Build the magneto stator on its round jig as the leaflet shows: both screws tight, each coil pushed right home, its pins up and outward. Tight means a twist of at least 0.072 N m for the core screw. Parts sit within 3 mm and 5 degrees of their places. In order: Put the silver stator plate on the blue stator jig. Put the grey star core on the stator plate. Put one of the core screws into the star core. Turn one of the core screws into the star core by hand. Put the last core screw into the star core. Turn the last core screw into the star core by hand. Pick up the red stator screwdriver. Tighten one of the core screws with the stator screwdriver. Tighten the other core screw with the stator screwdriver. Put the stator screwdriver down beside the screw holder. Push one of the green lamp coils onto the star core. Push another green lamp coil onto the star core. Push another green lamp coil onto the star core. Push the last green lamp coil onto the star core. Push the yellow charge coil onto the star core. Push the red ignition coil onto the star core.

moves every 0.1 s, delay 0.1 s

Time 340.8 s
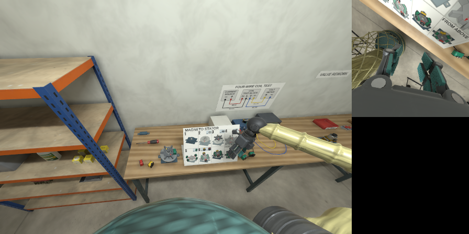C542 R595667348481598490592521533052e679595260

R554500500506506495500
R555501500506506495500
R555501501506506496500
R555500501506506496500
R554501501506506496500
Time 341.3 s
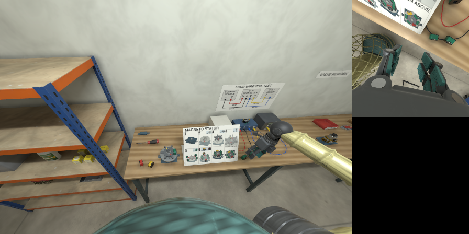C542 R624668348487599502596512524052e677611235

R549507504506506496500
R542514509506507496500
R529525518506507497500e498507498
R517535525507506497500e499507509
R510541529507506497500e501503516
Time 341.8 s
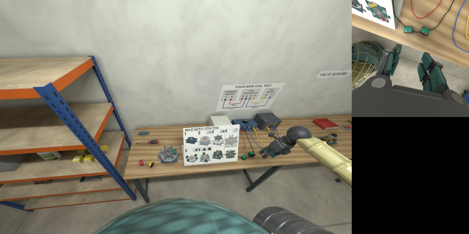C542 R648674352492599515599506513052e675616226

R507543530507506497500e502501519
R507542529507506497500e501503521
R506538527507505498500
R504528520506504499500
R502517512504503499500
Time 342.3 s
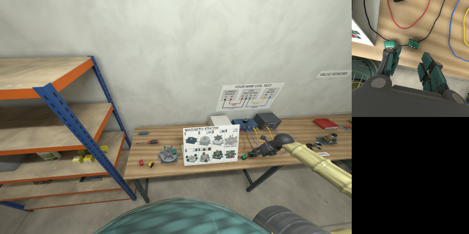C542 R652697367498597526600501503052e675618236

R501507505
hold
hold
hold
hold
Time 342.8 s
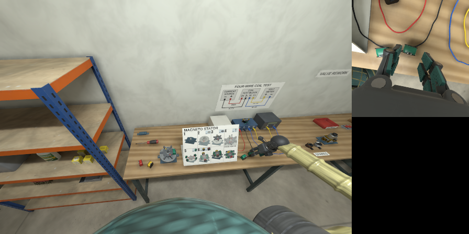C542 R651702370499596529600501500052e673618238

R497499500
R497501499
R496504499
R496510498500501499500
R497517498
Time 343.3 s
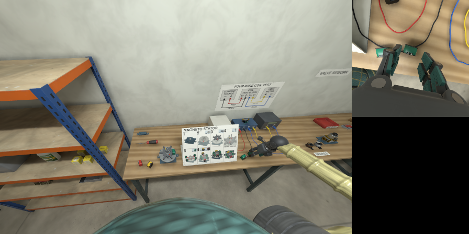C543 R649703369499596529600501500052e671618238

R497522497
R498522498e498506504
R500518499
R500512500
R500508499
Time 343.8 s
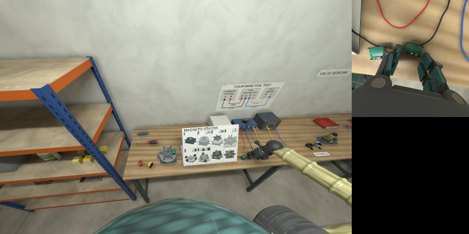C543 R649713369501596529600500499052e672620240

hold
hold
hold
R500500500500500500460
R500500500500500500460
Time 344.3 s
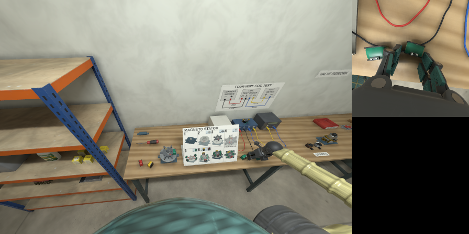C542 R650715369501596529600500499052e673620241

R500500500500500500460
R499500500500500500490
R499500500500500500490
R500500500500500500490
hold
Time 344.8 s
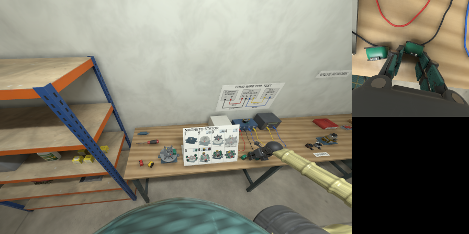C542 R651715369501596529600500499039e674620241

hold
hold
hold
R499494500
R499487500
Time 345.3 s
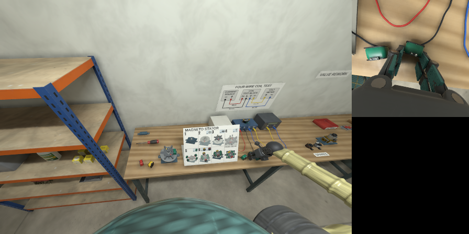C542 R652715369501596530600500499039e675620241

R496475500499501500500
R491466498498502500500
R480463497496505499500e503491504
R468463495493508497500e504488515
R459464495491510496500e505482528
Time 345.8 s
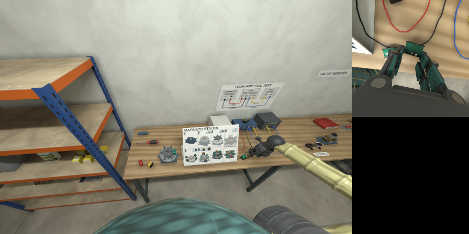C542 R645700368503597525600499494039e673617240

R454465494489512496500e505476538
R452466493489512496500e505467544
R452467493490512496500e503461548
R451473493492510496500e501457548
R451480493494508497500e497449550
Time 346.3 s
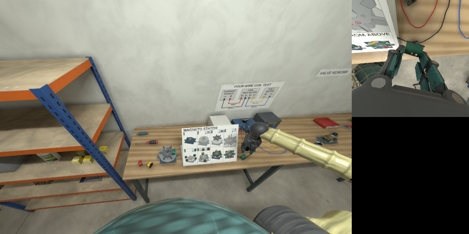C543 R619682364513599507596489474039e674602259

R451491493497506498500e493445549
R450499494500503500500e488445548
R449505494502502501500e482452549
R449506494e477460550
R448508493502501501500e473468551
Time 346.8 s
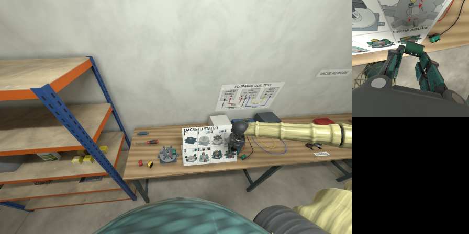C542 R594679361517599504593486466039e669569291

R448509494503501502500e468477551
R448509494503501502500e465483551
R448509494503501502500e462489551
R446508493503501502500
R444507493
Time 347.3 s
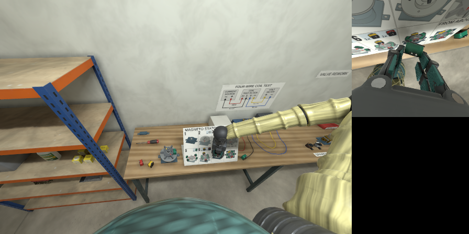C542 R567684358516598509593488464039e652556321

R442506492503501501500
R443507492503501501500
R445507493503501501500
R446507494503501501500
R445507494503501502500
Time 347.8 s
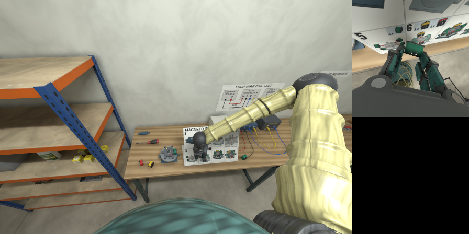C542 R537687355515598513592491462039e625556348

R444507494503500502500
R444507493503500501500
R445507493503501501500e444518525
R445508494503501501500
R446508494503501501500
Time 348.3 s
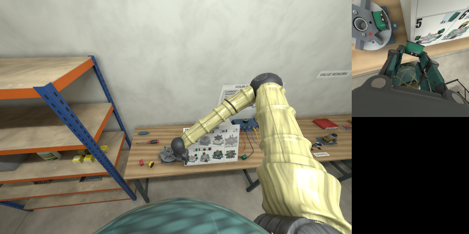C542 R508692351515597518591494460039e595562365

R445507494503501501500
R445506493503501501500
R448508493503500501500
R453510495503500501500
R466515499503501501500
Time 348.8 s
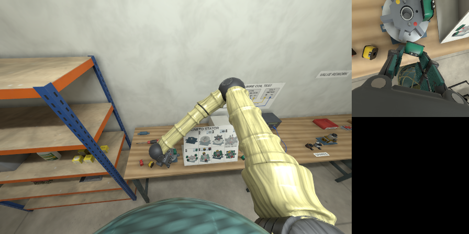C542 R478696348514596523591497459039e564571373

R481519503503501501500
R493519505
R500514505502500501500
R502508502
R501503501
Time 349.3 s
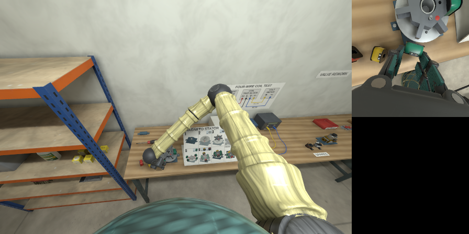C542 R471705350513596527590499457039e552579374

hold
hold
hold
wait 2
R501499502
R502499504
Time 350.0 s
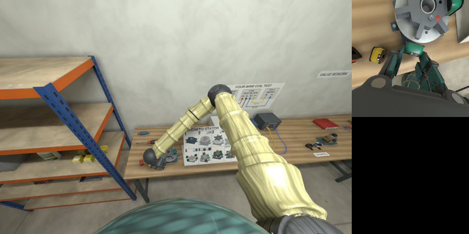C542 R471705350513595527590500457039e552579374

R503499506500500501500
R504500506
R503500506
R502500504
hold
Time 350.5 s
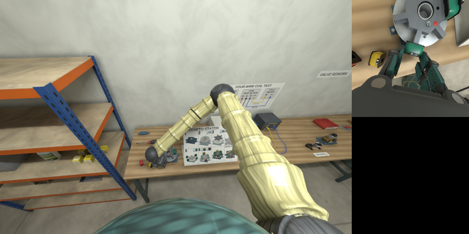C542 R472705353512596526590500457039e555579374

R501499504
hold
hold
R500500502
R499500500
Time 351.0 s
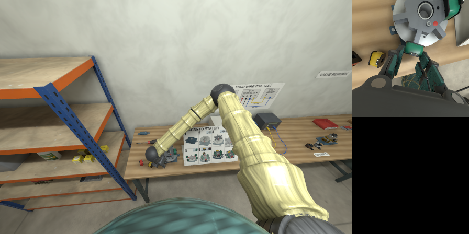C542 R473705353512596526590500457039e555578374

R498499498
R498499496
hold
R499500498
hold
